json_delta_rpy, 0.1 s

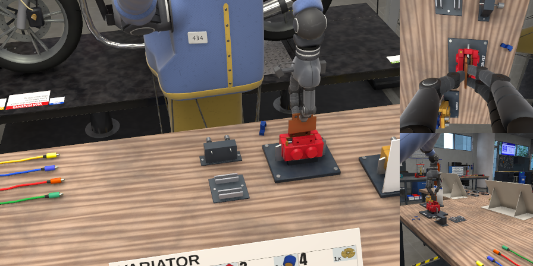R 686 153 175, -2 -1 -100, -100 3 2, 0, tips 0 -12 176, 15 8 178, -15 9 177. Camera 1875 -270 1034, -80 9 -59, 16 99 -6

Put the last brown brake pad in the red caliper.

{}
